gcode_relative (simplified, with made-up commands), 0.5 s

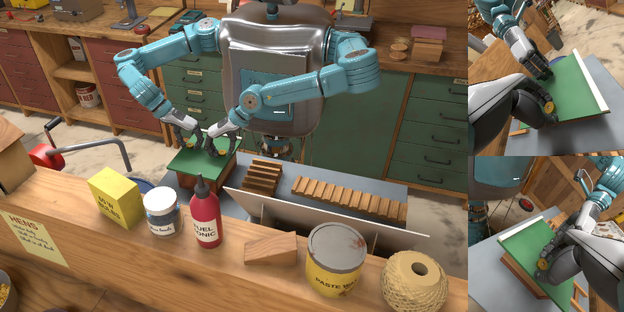R 435 -166 120, 0 0 -100, -12 99 0, 27, tips 15 26 124, 24 68 125, 6 68 125. L 438 -48 119, 0 1 -100, -36 93 1, 28, tips 15 -25 125, 24 -68 125, 6 -68 125. Base. Camera 1220 353 835, -69 -32 -64, -37 93 -6

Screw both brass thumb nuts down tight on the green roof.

T1 G91 G1 X0.0 Y0.3 Z0.2 A0.0 B0.0 C43.6 S24.5
T1 M100 (thumb) 0.5 2.6 0.0
T1 M100 (index) 0.0 -1.7 0.0
T1 M100 (middle) 0.0 -2.4 0.5
T2 G91 G1 X0.6 Y-0.7 Z0.4 A-0.4 B-0.3 C43.7 S24.0
T2 M100 (thumb) -0.1 -3.1 0.5
T2 M100 (index) 0.0 2.2 0.0
T2 M100 (middle) 0.0 2.7 0.0
